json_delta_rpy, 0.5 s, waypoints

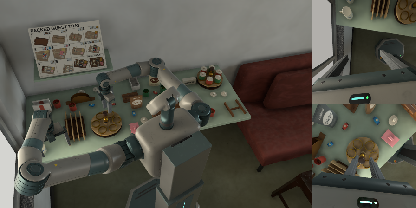R 549 109 172, 1 0 -100, -98 -20 -1, 42. L 344 495 290, 0 0 -100, 0 -100 0, 128. Base. Camera -576 509 1558, 54 -38 -75, -54 -84 4

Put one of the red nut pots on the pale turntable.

{"right": {"position": {"x": -26.0, "y": -138.1, "z": 6.7}, "rotation": {"roll": 0.0, "pitch": 0.2, "yaw": 0.4}}, "left": {"position": {"x": 0.2, "y": -0.4, "z": 0.2}}, "base": {"forward": -0.1, "left": 0.2, "turn_left": 0.0}}
